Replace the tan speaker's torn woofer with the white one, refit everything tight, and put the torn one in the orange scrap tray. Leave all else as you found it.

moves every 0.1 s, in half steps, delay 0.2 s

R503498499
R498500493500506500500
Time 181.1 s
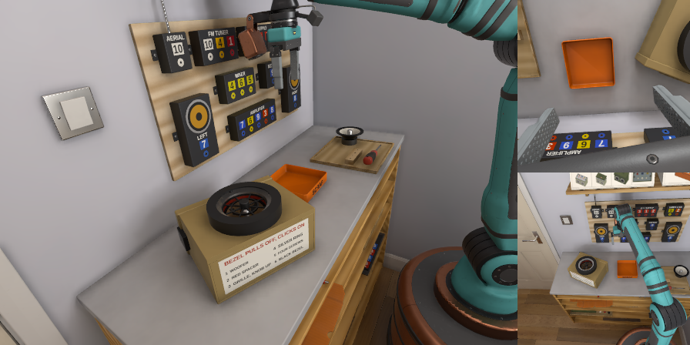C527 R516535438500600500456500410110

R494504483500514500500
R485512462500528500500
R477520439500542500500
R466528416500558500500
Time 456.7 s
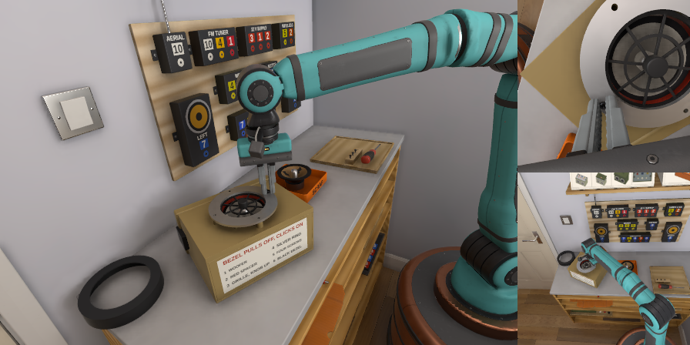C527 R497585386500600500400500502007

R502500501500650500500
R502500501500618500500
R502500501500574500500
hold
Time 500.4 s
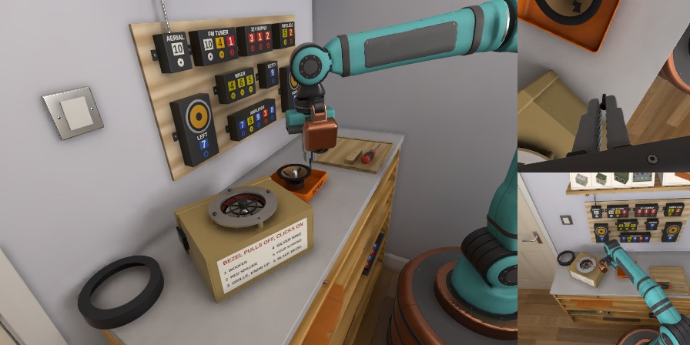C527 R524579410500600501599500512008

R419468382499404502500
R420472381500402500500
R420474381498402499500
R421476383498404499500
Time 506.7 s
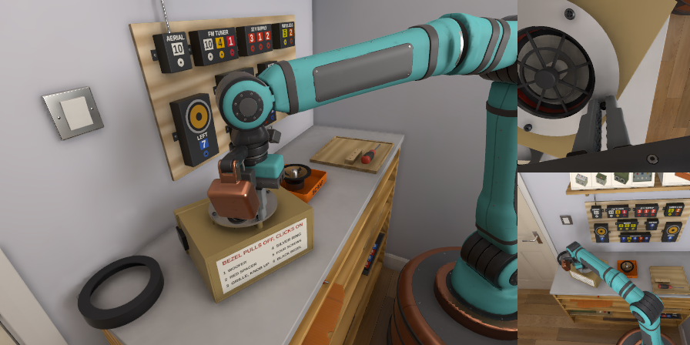C527 R491585363500600500591500458008

R504502501502652501500
R504502501502652501500
R504502501502652501500
R504502501500652500500
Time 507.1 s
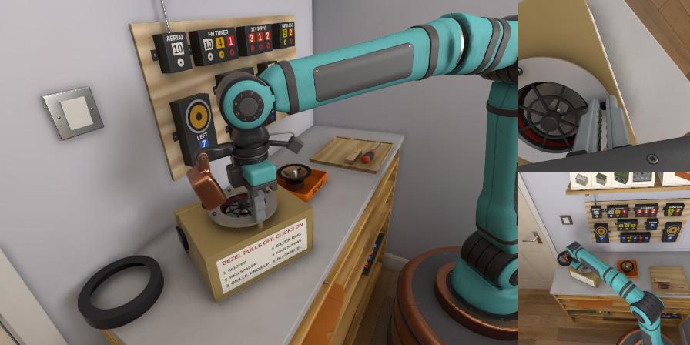C527 R491585363500600500530500405008

R504502501500652500500
R504502501500652500500
R502502501501652498500
R502502501501652498500
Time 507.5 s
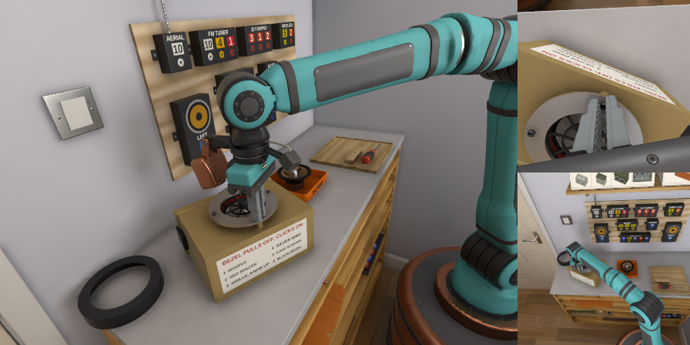C527 R491585362500600500441500419008

R502502501501652498500
R502502501501652498500
R502502501501652498500
R502502501501652498500
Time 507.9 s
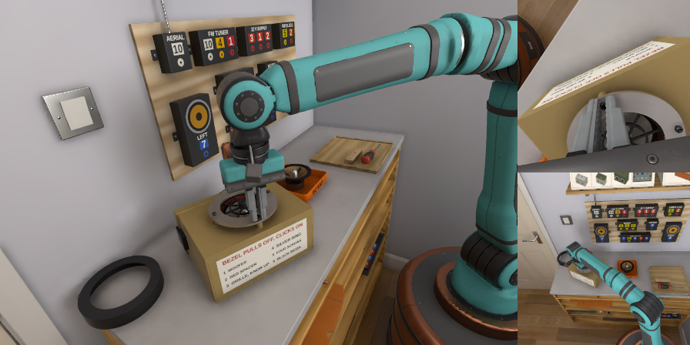C527 R491585362500600500402500478008

R503502503501652498500
R503502503500650500500
R503502503500618500500
R504502501500574500500
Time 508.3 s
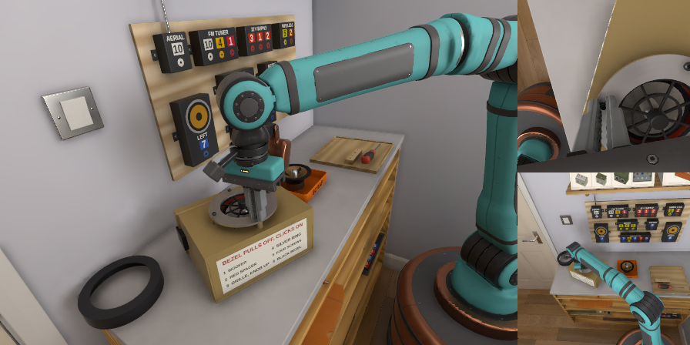C527 R491585362500600500418500557008

hold
hold
hold
hold
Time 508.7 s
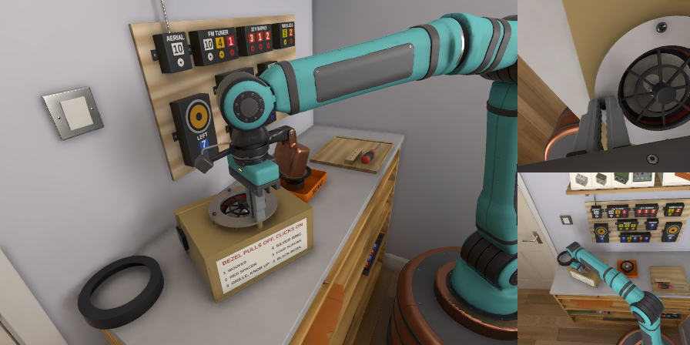C527 R491585362499600500448500585008

R504502501500502500511
hold
hold
hold
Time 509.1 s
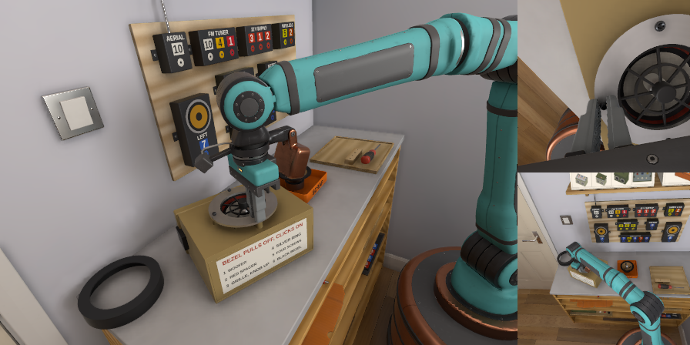C527 R491585363499600500449500586018

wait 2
R502482501
R505466504
R514456514501498498500
R529458531501496496528
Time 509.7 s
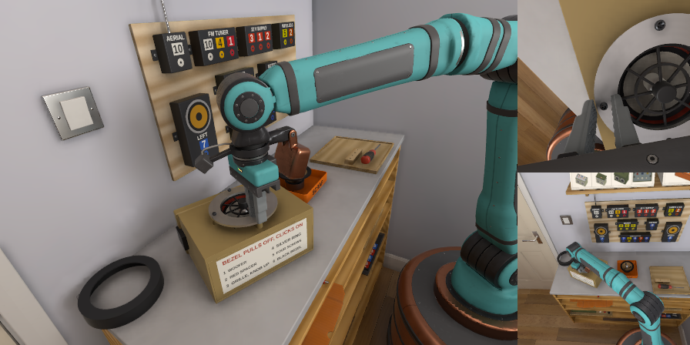C527 R491584363500600500449500586019

R553468557502492494500
R575478583502490494500
R591490602505488493500
R600500612506488491500
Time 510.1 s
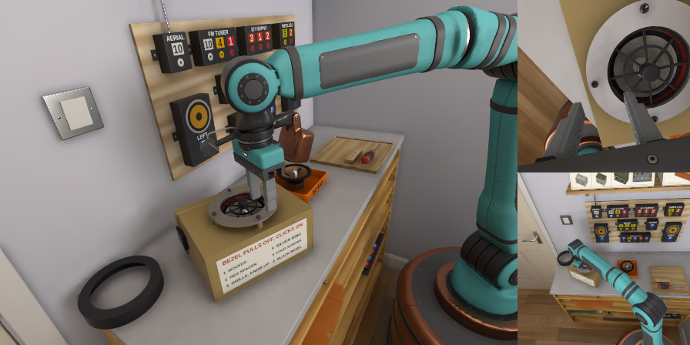C527 R496579368502600501447500585047

R603510616506488490500
R605516616508488490500
R605518616508488490500
R605520616508486490500
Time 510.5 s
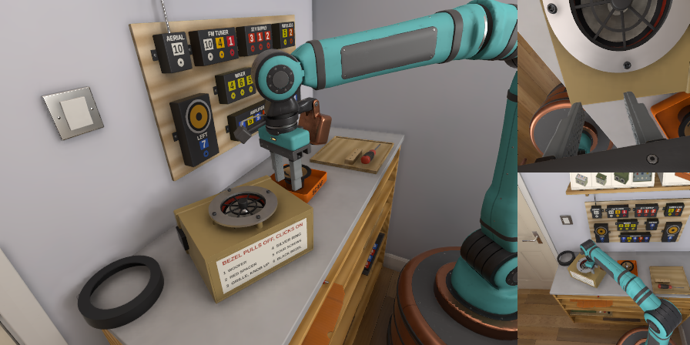C527 R511580386506600504442500581047

R604522618508486490500
R604524618508486490500
R604524618507488492500
R604522618509488493500
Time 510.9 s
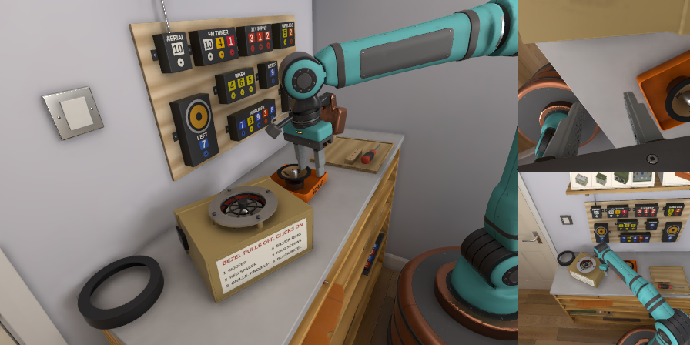C527 R527583404510599508436501577047

R604522618509488493500
R604522618510486491500
R604524618510486491500
R604524618510486491500
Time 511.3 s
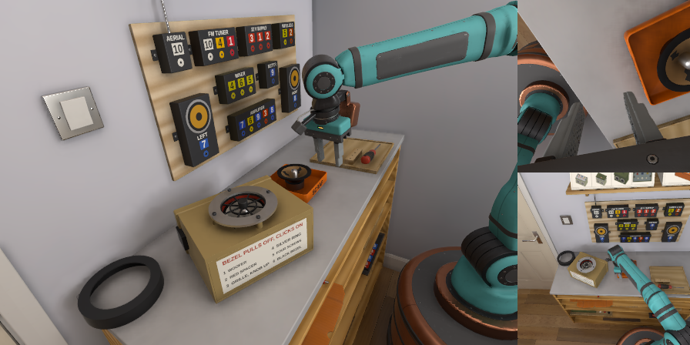C527 R543587423513598512431500572047

R602524617510486491500
R603522616509488493500
R602522617509488493500
R603522616509488493500
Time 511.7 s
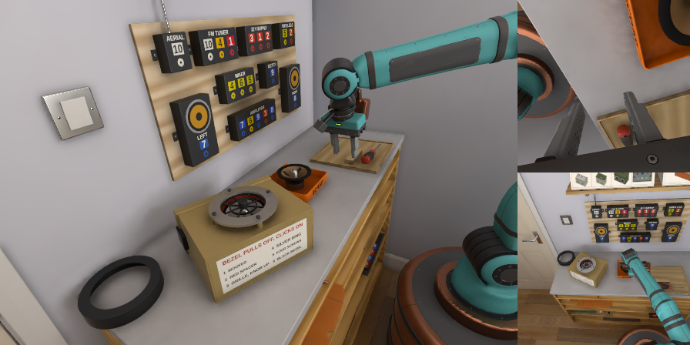C527 R559591441517597518425501566047

R599522614511486494500
R595520608511488494500
R580518592509490493500
R560512571509492495500
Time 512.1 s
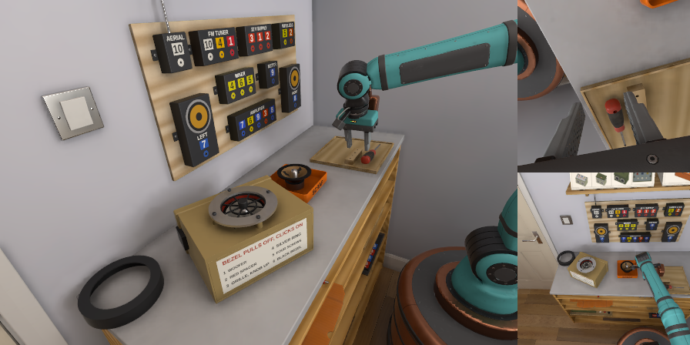C527 R576596462518595524420500561047

R537508542
R519502523
hold
hold
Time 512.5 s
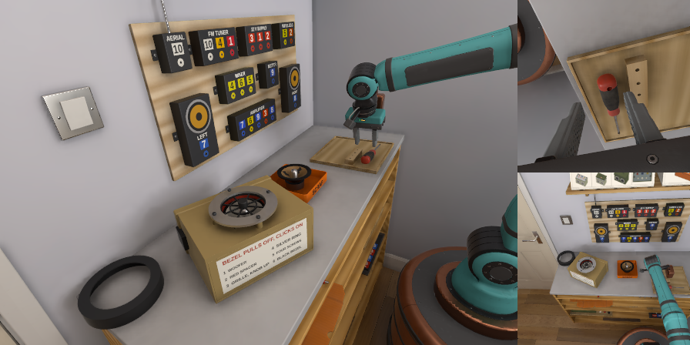C527 R583597471520594527418500558047

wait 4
R501498498
R500498496
hold
R501498498
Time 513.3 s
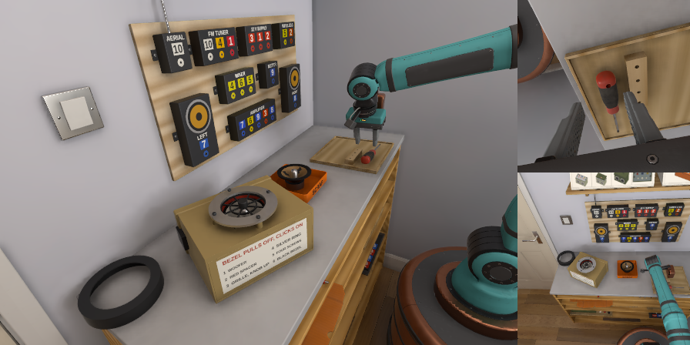C527 R584597471520594528418500558047

hold
hold
R506508507506500496497
R511518517513502490497
R518532531521502485497
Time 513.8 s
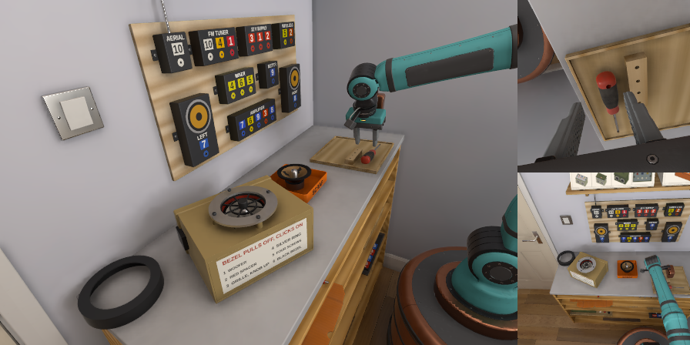C527 R584598471520594528418500558044

R523542539527504481500
R525552540529504481500
R525558535524502484500
R519558527518502488500
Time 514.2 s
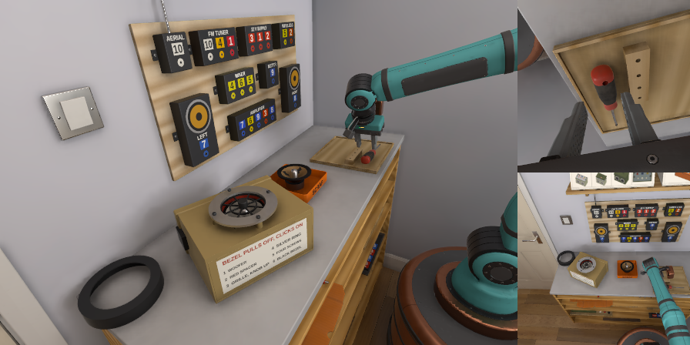C527 R586603476528588538419500559041

R515556521
R512550513
R509544510
R507530505
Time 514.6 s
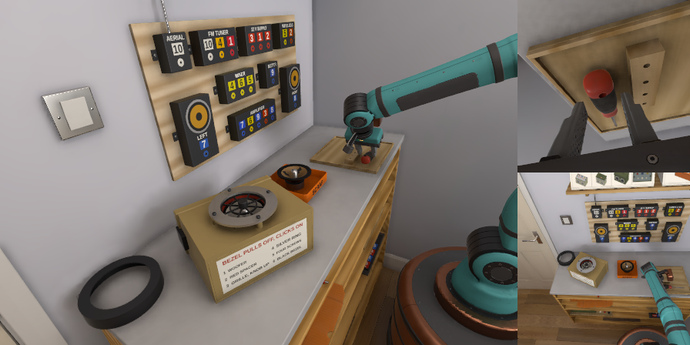C527 R589613481534582545420500560041

hold
hold
hold
R500498500500500500497
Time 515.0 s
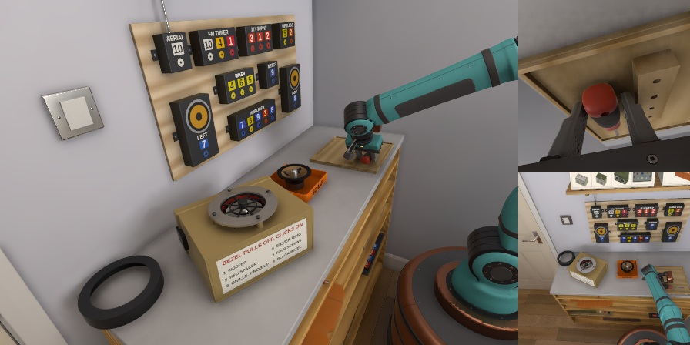C527 R590617481534582546420500560041

R500498500500500500497
R500498500500500500497
hold
R503498499500500500497
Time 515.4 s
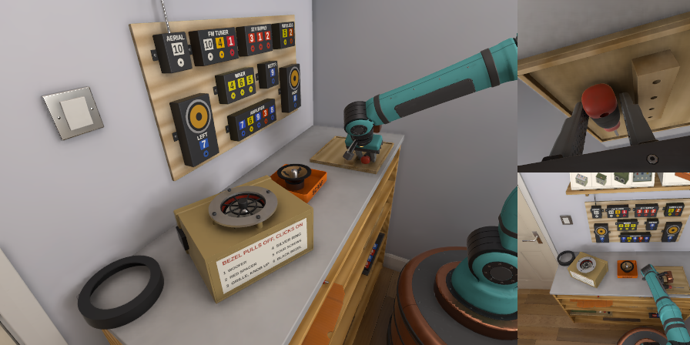C527 R590617482534582545420500560035

hold
R503498499500500500497
hold
R501498498500500500497
R501498498500500500497
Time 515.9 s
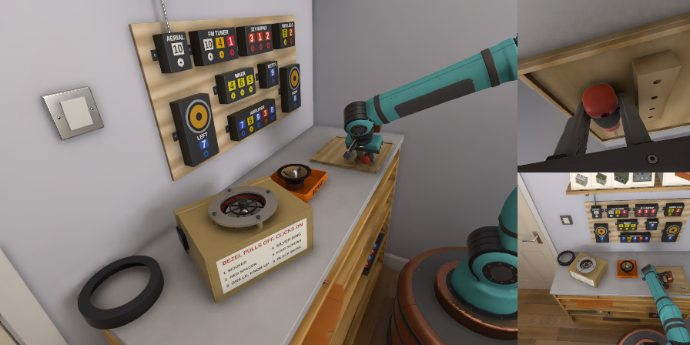C527 R590617481534582545420500560032

R501498498500500500497
R501498498500500500497
R503498499500500500497
R503498499500500500497
R502498501500500500497
R500496500500500500497
R499480497502500501497
R497460492502498501497
R492432486500494500497
R485414479497488501497
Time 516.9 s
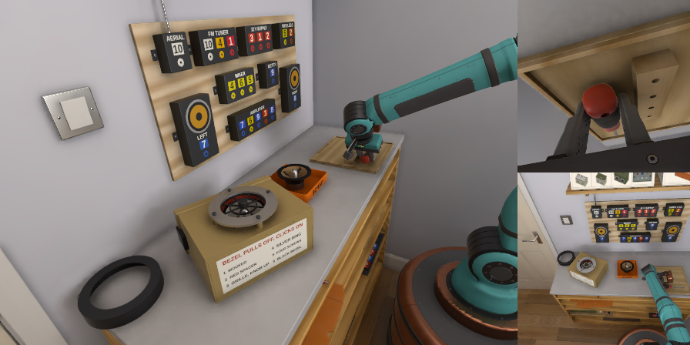C527 R589615481534582546420500560032

R471414465492468503500
R459422452489450506500
R449438439484432509497
R443450431480420507497
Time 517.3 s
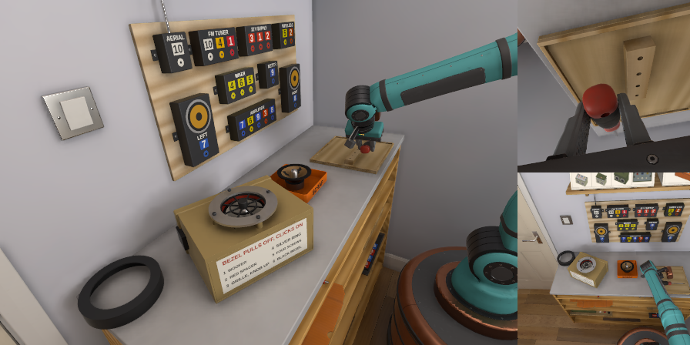C527 R585603477527584547412501548032

R440458427478414506497
R441462425477412504497
R442462423478412502497
R443462422477412499497
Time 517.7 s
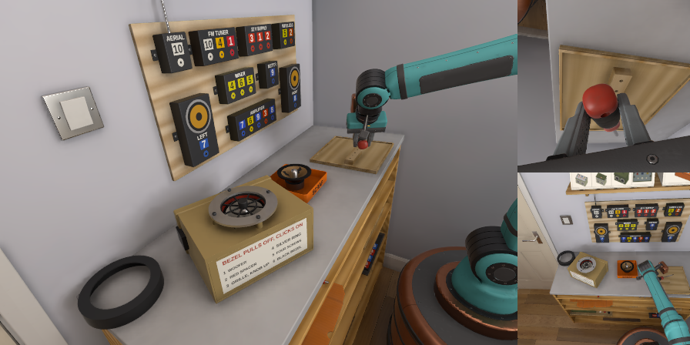C527 R577596467506589545401501511032

R443462420478412496500
R445462421479412494500
R448460419480412492500
R450462420479412488500
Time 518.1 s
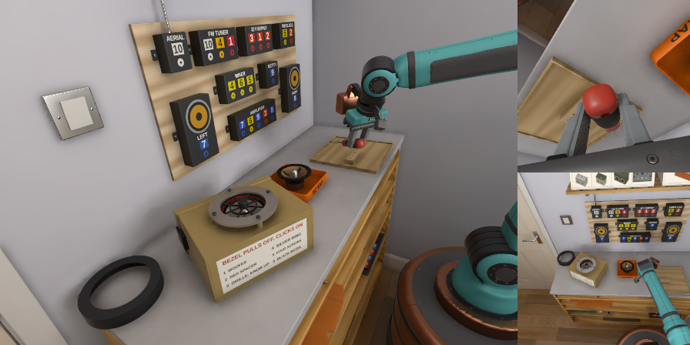C527 R568591455489594532407501464032

R450460420482412486500
R452462421483410483500
R452462421486410482500
R453460422486412480500
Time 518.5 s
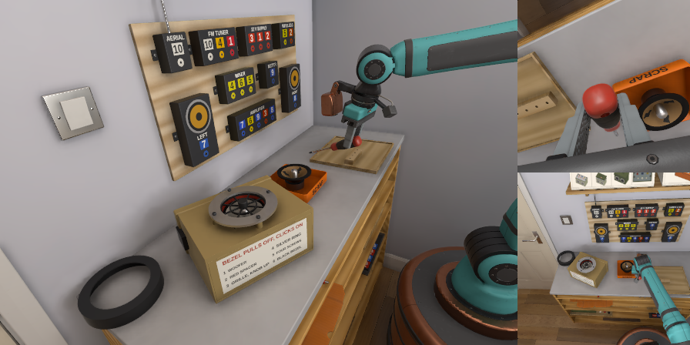C527 R560585442484598515434501425032

R455460422489412479500
R456462425492412477500
R456462427496412477500
R458462427498412478500
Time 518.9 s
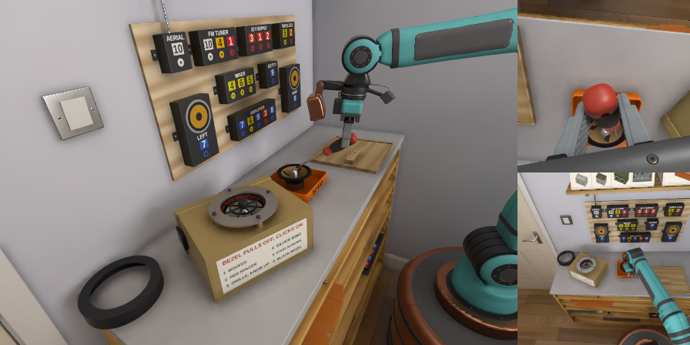C527 R553578430491600503477501403032

R457462429502414479500
R461464435504420480500
R467470446505434483500
R475476460503450486500
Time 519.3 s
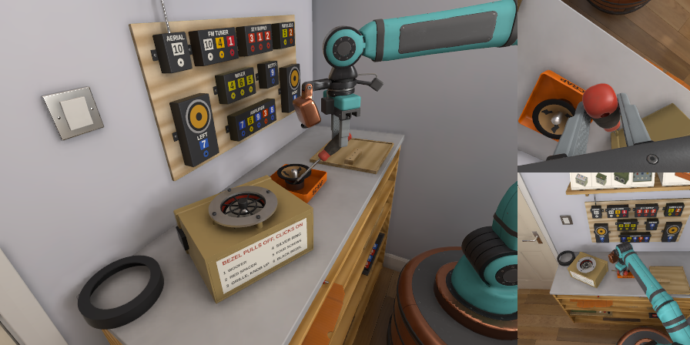C527 R546573419503600502525501403032

R486484475501468492500
R494490489
hold
R501498498500498500497
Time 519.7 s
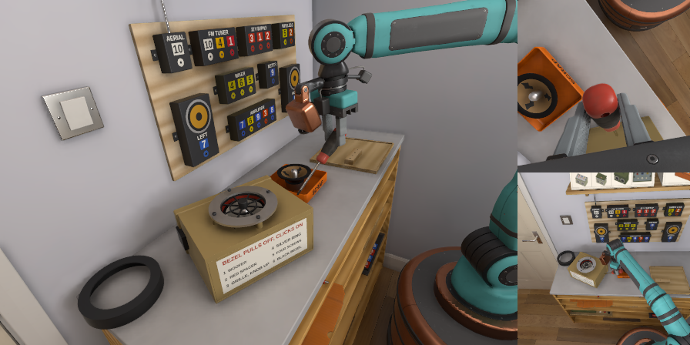C527 R542569413509599505550500414032

R500498500500500500497
R502498501500500500497
R502498501500500500497
R503496499500500500497
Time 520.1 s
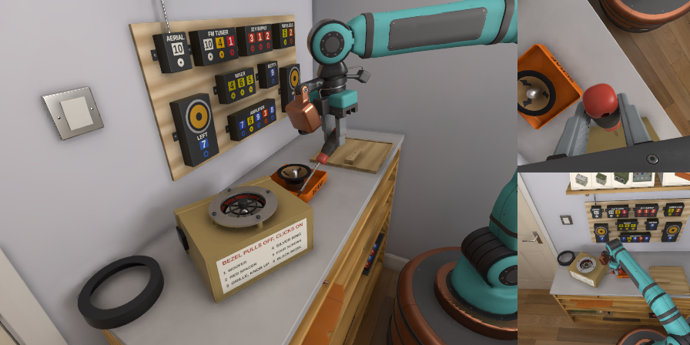C527 R541569413509599505552500414032

R503496499500500500497
R503496499500500500497
R502498501499500502497
R502498501499500502497
R502498501500500500497
R501498498
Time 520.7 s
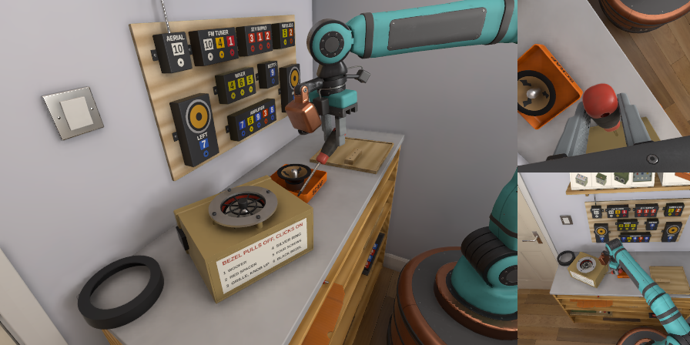C527 R541569413509599505552500414032

R488496491500500500500
R474494483
R460486476499500502500
R452476470499500504500
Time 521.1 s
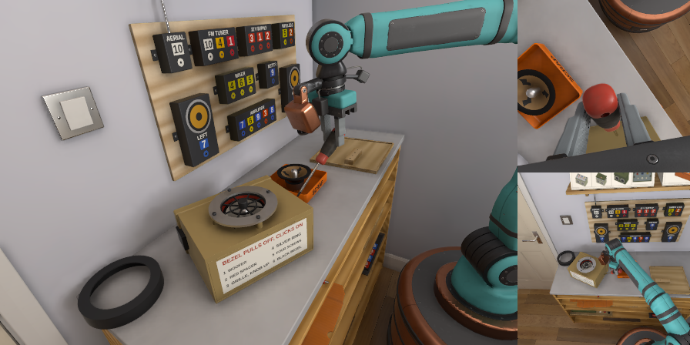C527 R540569412509599505552500414032

R450466468498500506500
R450460468498500506508
R447458466494500509500
R447460466494500509500
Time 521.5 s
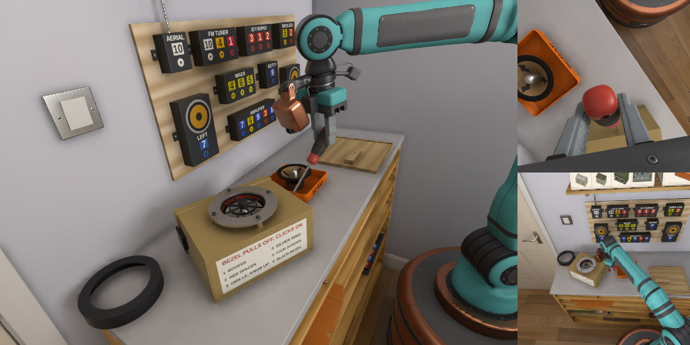C527 R533566408509599506552500414033

R447462466495500507500
R447468466495500507500
R446474468495500507500
R450478469
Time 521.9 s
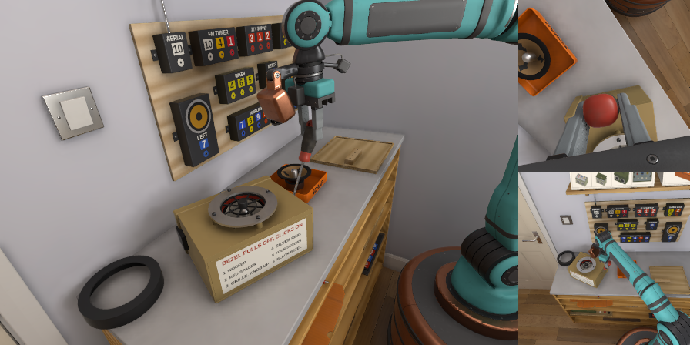C527 R524560402505600503552500414032

R453484471498500506508
R459486473498500506500
R464488477
R467492481496500505500
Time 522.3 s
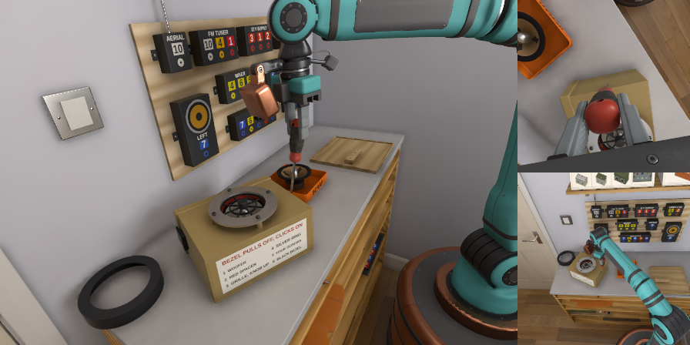C527 R515556397502600501552500414032

R477494487
hold
R497496497
hold
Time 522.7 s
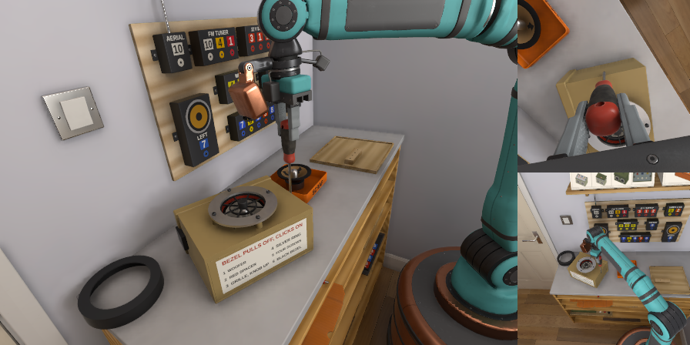C527 R511556394501600500552500414031

hold
R503496499499500502508
R503494499499500502490
R504480501
R506464502
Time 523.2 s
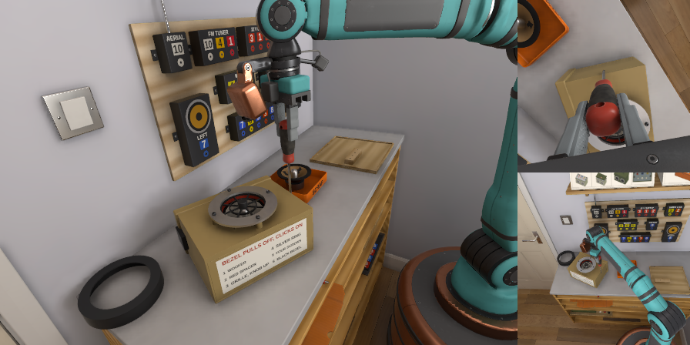C527 R510556394501600500552500414031

R507444503499494502500
R507432503499482502500
R501438498499460502500
R493452491500436500500
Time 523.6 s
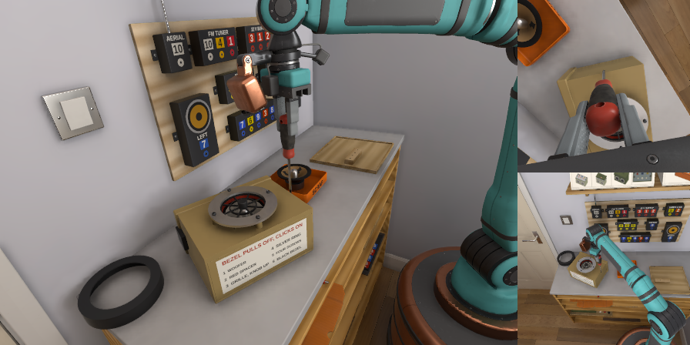C527 R511552394500600500552500415030

R482470485500410500500
R478482479500392500500
R475488477500382500500
R473492476500378500500
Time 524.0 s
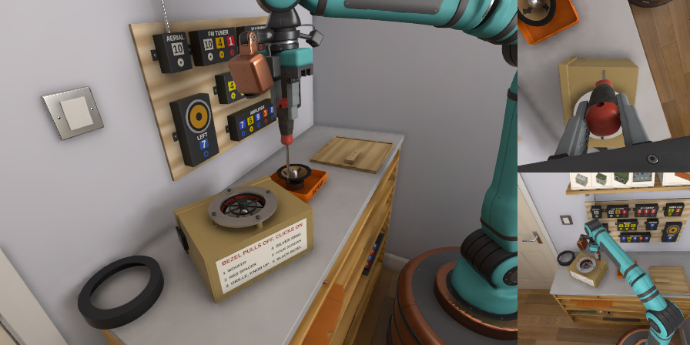C527 R510544393500600500575500434030

R473494476500376500500
R473494476500376500500
R473494475500374500500
R472494474500376500500
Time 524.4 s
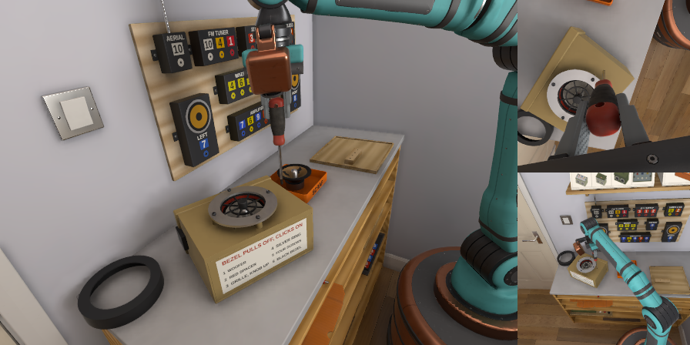C527 R505542389500600500600500494030

R475494477500384500500
R478494480500396500500
R482494485500416500500
R487494489500438500500
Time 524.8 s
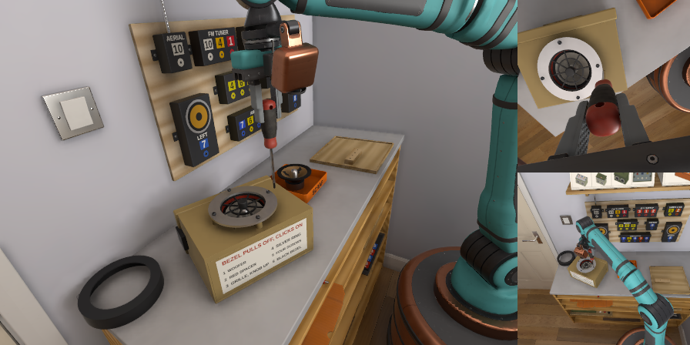C527 R500542385500600500582500558030

R494494493500462500500
hold
hold
hold
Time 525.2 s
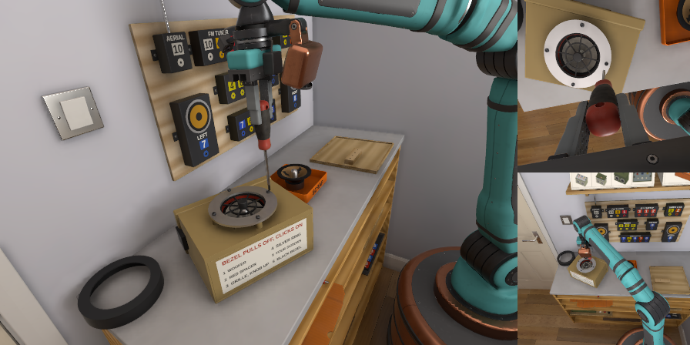C527 R497541383500600500553500585030

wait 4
R504496501
R506496502
hold
hold
hold
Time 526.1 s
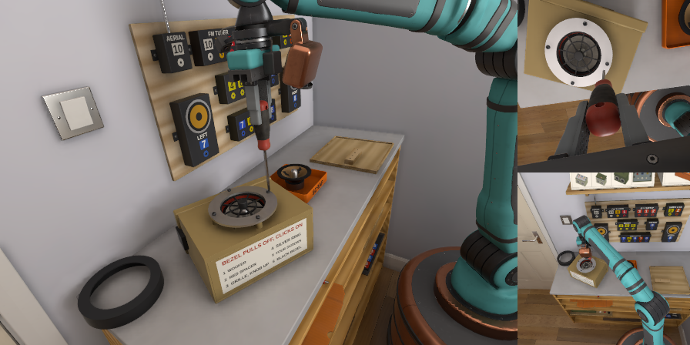C527 R497541383500600500550500586030

hold
R501500509500498500500
R499504519
R498510521
R499514519
R502514512
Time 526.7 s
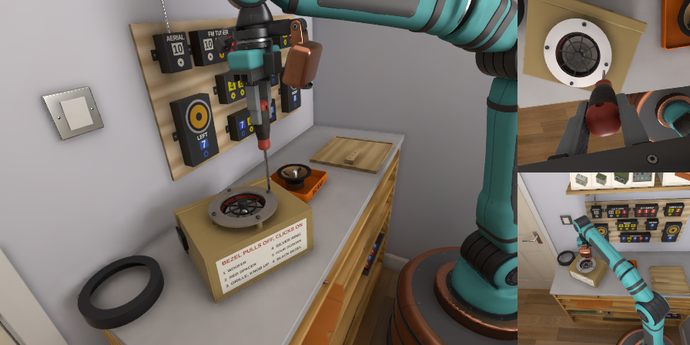C527 R497542384500600500550500587030

R502514507
hold
R501510503
hold
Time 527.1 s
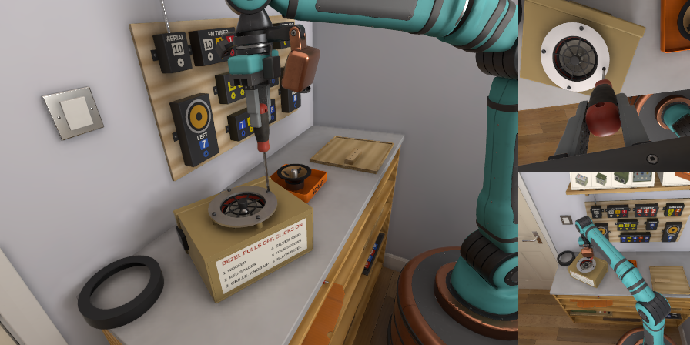C527 R497544386500600499550501587030

hold
R501508503502500501500
R501506503502508501500
R501504503502546501500
R504504501502588501500
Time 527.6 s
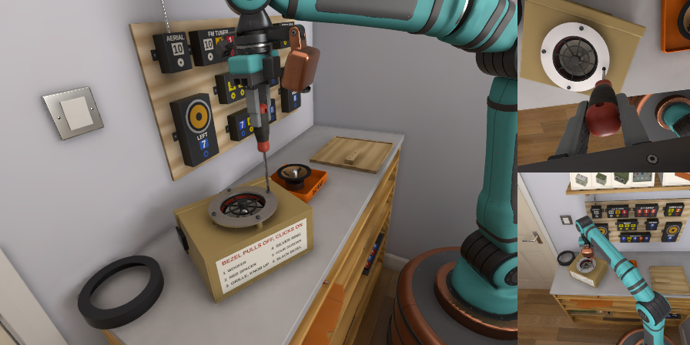C527 R497544386500600499550501587030

R504504501502622501500
R504506501502640501500
R503506503502646501500
R503506503502648501500
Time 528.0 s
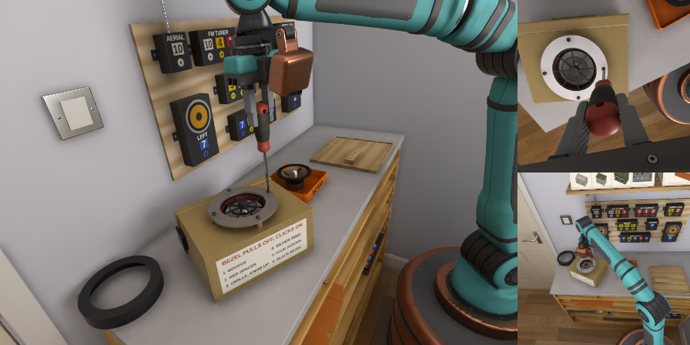C527 R497544386500600500583500556030

R504506501502648501500
R504506501503648499500
R504506501503648499500
R504506501501650498500
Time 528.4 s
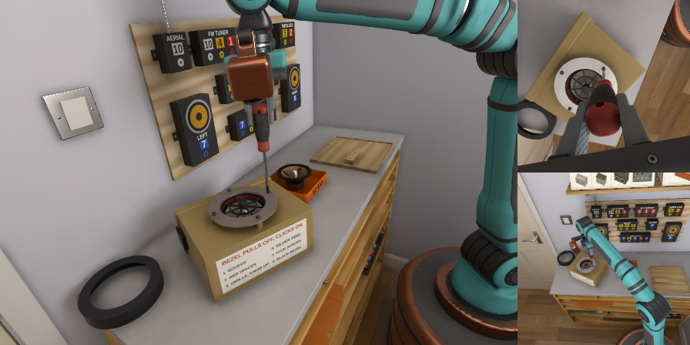C527 R497544386500600499598500479030

R504506501501650498500
R504506501501650498500
R504506500501648498500
R504506500501648498500
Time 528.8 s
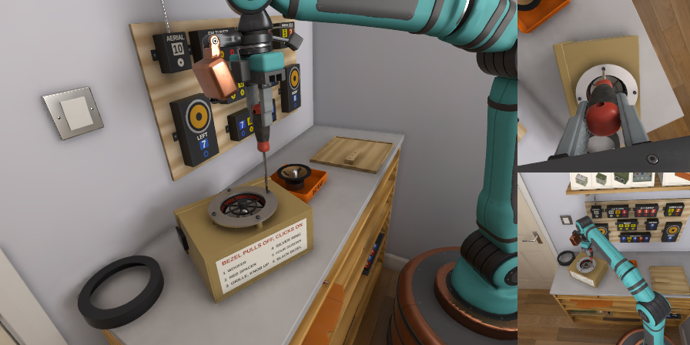C527 R497544386499600499552500414030

R504506500501648498500
R502506501501648498500
R502506501499650497500
R502506501499650497500
